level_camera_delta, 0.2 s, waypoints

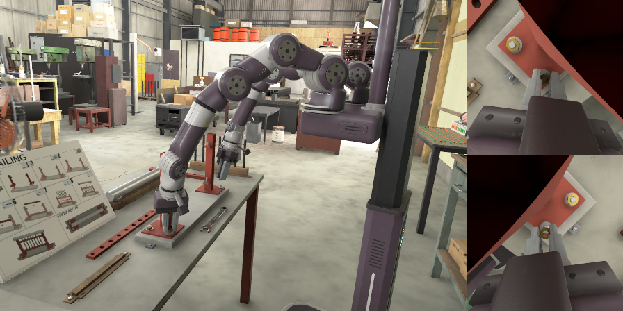R -28 448 1417, -23 96 -15, -56 0 83, 16. L -171 475 966, -9 96 27, 94 -1 35, 16. Base. Camera 527, 1 24 97, 100 -5 0

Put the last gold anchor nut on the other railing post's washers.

R500501500500500500484 L500500500500500500484 B500500500
